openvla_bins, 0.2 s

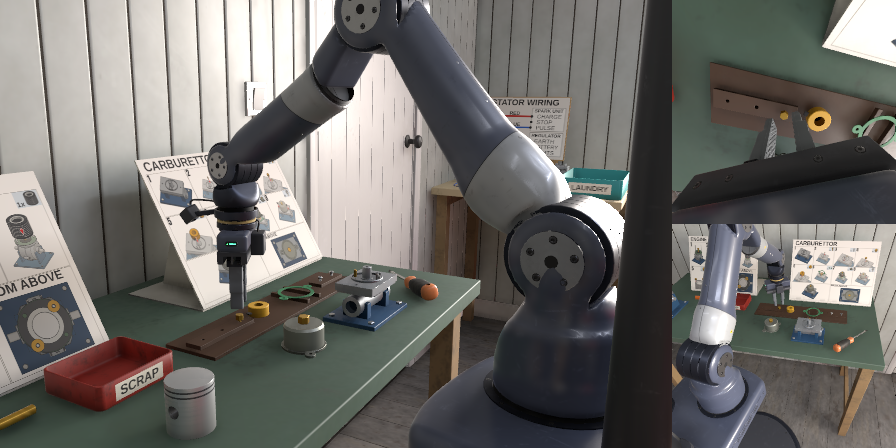R -162 122 1003, -1 98 22, -1 -22 98, 25. Base. Camera 382, 0 -98 -21

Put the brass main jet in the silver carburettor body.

128 135 130 128 128 128 58 128 128 128
